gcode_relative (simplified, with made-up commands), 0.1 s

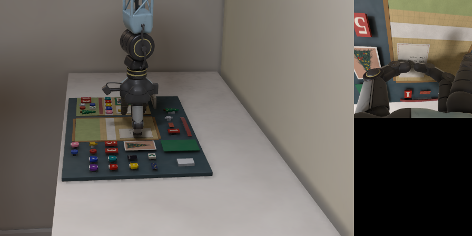R 597 134 875, 1 7 -100, 12 99 8, 6, tips 0 -17 158, 30 122 160, 0 12 160, -30 124 157. Camera 249 -1532 1542, 26 90 -34, 96 -27 3

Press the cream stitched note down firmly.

G91 G1 X0.0 Y0.0 Z0.0 A0.0 B0.0 C0.0 S0.0
M100 (middle) 0.0 -1.3 -0.1
